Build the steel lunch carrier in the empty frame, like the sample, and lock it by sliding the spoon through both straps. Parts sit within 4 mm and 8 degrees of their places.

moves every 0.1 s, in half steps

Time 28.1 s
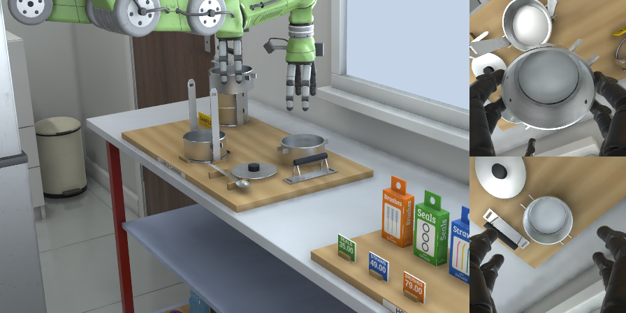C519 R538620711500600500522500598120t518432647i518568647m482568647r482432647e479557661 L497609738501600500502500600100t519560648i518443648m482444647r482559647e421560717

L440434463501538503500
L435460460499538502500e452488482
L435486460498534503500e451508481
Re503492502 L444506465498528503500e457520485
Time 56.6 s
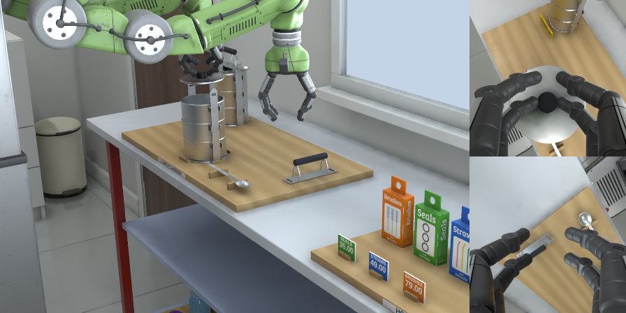C519 R526613656499600501401499512041t519471646i518529646m482529646r482471646e455564630 L478602729500583556600500500011t519514644i518488643m482481646r482519646e402563705

Lt500480490i500527484m500536480r500464480
R497498501 L496500500t500488494i500517490
Lt500494497i500508496m500528487r500472487
Lt500501500i500499501m500519493r500481493
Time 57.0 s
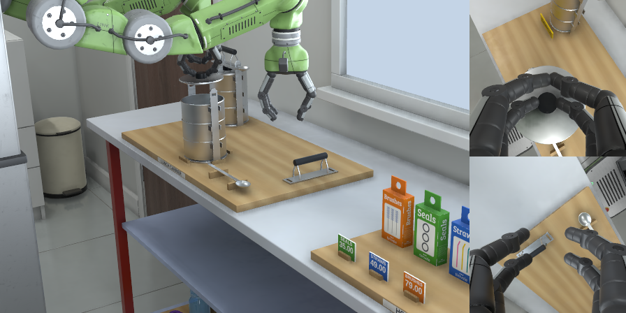C519 R526613656499600501401499512041t519471646i518529646m482529646r482471646e455564630 L478602729500583556600500500000t519507641i518496639m482481646r482518645e402563705

Lt500508503i500490504m500509497r500491497
Lt500512504i500485506m500503499r500497499
Lt500505502i500493503m500509497r500491497
L497500498t500491496i500512495m500524490r500477490
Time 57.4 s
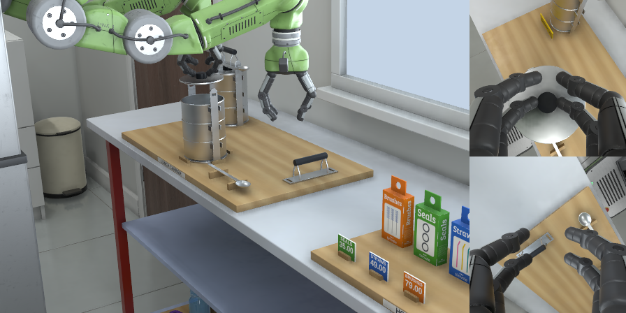C519 R526613656499600501401499512041t519471646i518529646m482529646r482471646e455564630 L478602729500583556600500500015t519516644i518486644m482480646r482519646e402563705

L497504498501500503500t500478490i500529484m500536481r500464481
Re502498501 L498514499t500480490m500536480r500464480e507514500
L497524501t500490495i500514492m500533483r500468483
L497532501t500498499i500505498m500524490r500477490
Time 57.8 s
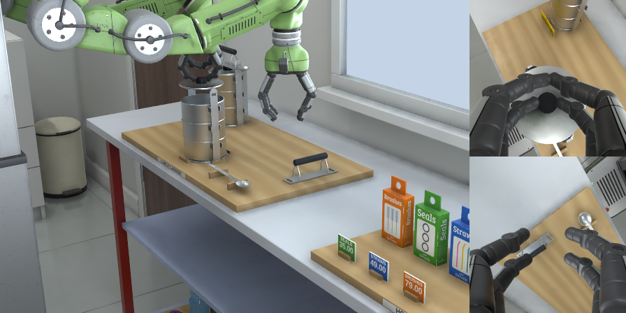C519 R526613656500600501401499512041t519471646i518529646m482529646r482471646e455564630 L477606729499582557600502500000t519507641i518496640m482482646r482518646e403565705

L497536501t500504502i500495502m500514495r500486495
L498536499t500511504i500486505m500504499r500496499
L497530501t500511503i500485505m500503499r500497499
L498522499500502500500t500504501i500494502m500509497r500491497
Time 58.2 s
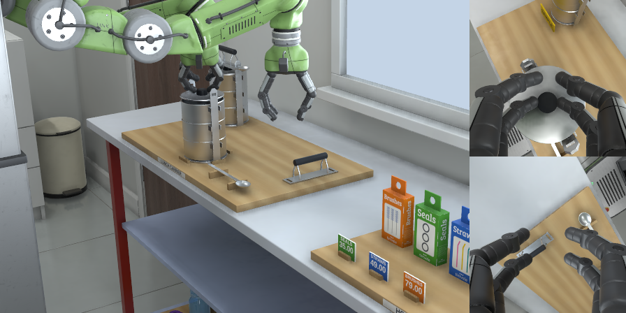C519 R526613656500600501401499512041t519471646i518529646m482529646r482471646e455564630 L477613729499582557600502500017t519517645i518484644m482480646r482520646e402569705

L497516501t500489496i500514494m500523491r500477491
L498510499t500478490i500530484m500535482r500465482
Lt500480490i500528484m500536480r500464480
Lt500488493i500517490
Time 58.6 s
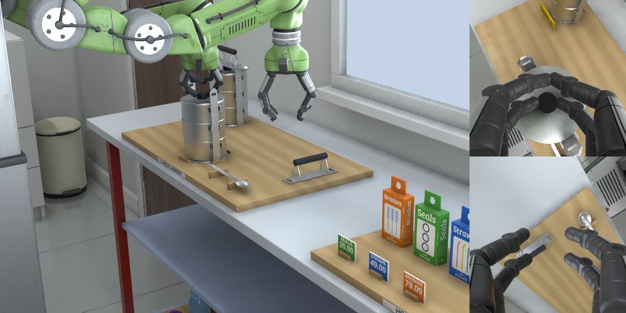C519 R526613656499600501401499512041t519471646i518529646m482529646r482471646e455564630 L478615729499582557600502499000t519507641i518497639m482481646r482518646e402570705

L496500500t500494497i500508496m500528487r500472487
Lt500501501i500499501m500519493r500482493
Lt500504501i500496502m500516494r500485494
Lt500514503i500485505m500504498r500497498
